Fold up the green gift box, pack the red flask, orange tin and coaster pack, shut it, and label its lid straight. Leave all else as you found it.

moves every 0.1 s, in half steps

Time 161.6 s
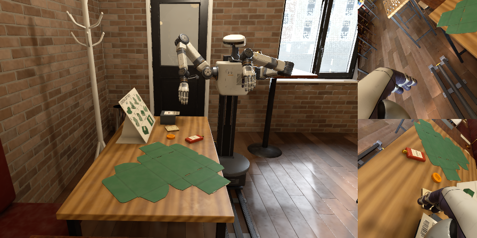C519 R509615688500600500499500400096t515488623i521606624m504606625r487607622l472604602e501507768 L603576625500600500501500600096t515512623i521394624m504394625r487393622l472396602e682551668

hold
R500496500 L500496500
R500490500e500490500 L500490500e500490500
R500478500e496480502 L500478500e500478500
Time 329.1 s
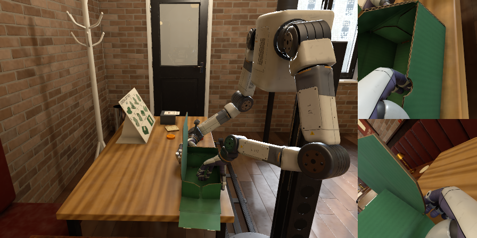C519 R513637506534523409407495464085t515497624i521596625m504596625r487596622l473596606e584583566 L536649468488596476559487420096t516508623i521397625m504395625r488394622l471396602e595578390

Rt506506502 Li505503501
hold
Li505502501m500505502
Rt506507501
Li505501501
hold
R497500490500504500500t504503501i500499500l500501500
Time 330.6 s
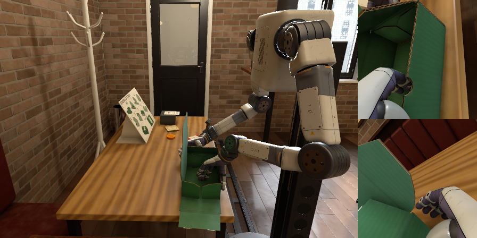C519 R514637512493524403400500507084t513497624i521596626m504596625r488596622l473596606e608583561 L536648467488596476559487420096t516507623i521395625m504394625r488394622l471396602e595578390

R506504499501540498500t502508501m500499500
R508504496501536498500t503515501i500495500m500498500r500496500l500497501 Lt499500500i506499499
R509502492502534501500t503525501i500490501m500495500
R507500490503532502500t503530499i500487501m500493500r500495500l500496501
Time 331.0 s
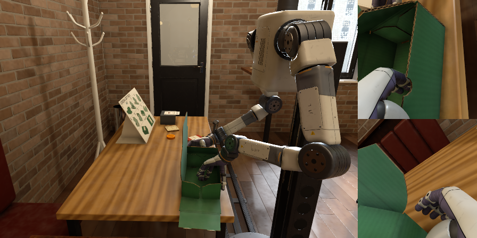C519 R516637514471525408405501530072t513504624i521589626m504592625r488592622l473592608e620582552 L536648467488596475559487420096t515507623i522396625m503394626r488394622l471396602e595578390

R504500491505530504500t503532497i500486500m500491500r500496500l500498501 Lm500504502
R505500494504528505500t503522495i500487498m500490499r500494500l500496501 Li505498499
R507498498508520509500t500481501i500505499m500498500r500496500e523490445
R510494497514512515500i500505499m500497500r500494500l499495500e515490469 Li504497499m500503502
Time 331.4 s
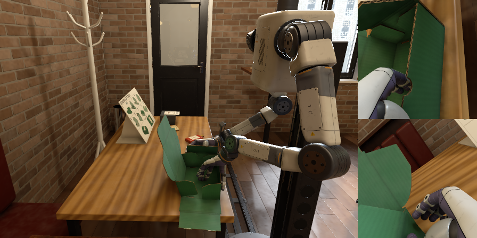C519 R518637513454527415411495546032t515532622i521575625m504582625r488586622l473588609e626580539 L536648467488596476559487420096t515507623i522395625m504394625r488394622l471396602e595578390

R506494495519504519500t500469502i500507500m500500501r500497500l500497500e509494482
R507496490519502519500i500499500m500496500r500495500l500496500e506496482 Lt500500501
R506494485520502520500t502482500l500497500e506498485
R507494483519500521500t502490501i500497501r500497500l500497500e505498486
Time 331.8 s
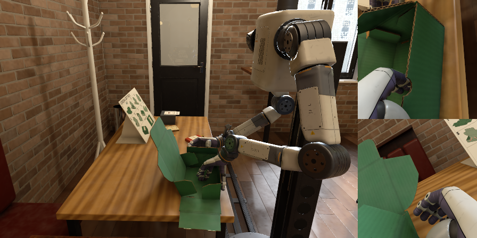C519 R519635514447532421415476547049t513516624i521580625m504580625r488581622l472583609e628579537 L536648467488596475559487420096t515508624i521395624m503394625r488394622l471396602e595578390

R507496480519498524500t502500501i500498500e499500492 Lt501500500i504497499
R504496481523496527500t503508500i500495500m500498500r500499500l500498500e492502497 Lm501503501
R501496481524494528500t503511499i500492499m500495500l500499500e489506502
R499496484523494529500t503494501i501500500m500499500r500499500l500499500e487508508 Li504498499
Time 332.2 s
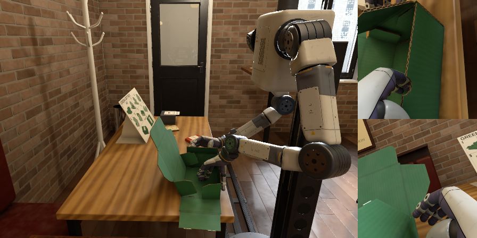C519 R522634513443534425420454539037t512524623i521575625m504577625r488579622l472581609e628579537 L536648467488596475559487420096t516508624i521394624m503393625r488394622l471396602e595578390

R498494486522494531500t504491501r500499500e484508511 Lt499503500m502504502
R500494487523494529500t505488501i500503500m500501500r500498500l500499500e484508508 Lt499504499
R501496486523494529500t506488501i500501500e484508508
R501496486521494528500t506487502e484508505 Lm502504502
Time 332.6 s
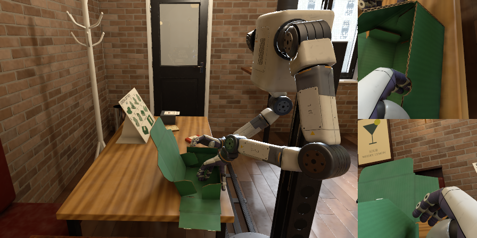C519 R522632512438534429432432527040t512522623i521577625m504577625r488578622l472580609e625580539 L536649467488596475559487420096t515512623i521395624m503394625r488394622l471396602e595578390

R501500488514494518500t507487502 Li504496498
Rt508487502
Rt509488501 Li504495498m503504502
Rt509488501
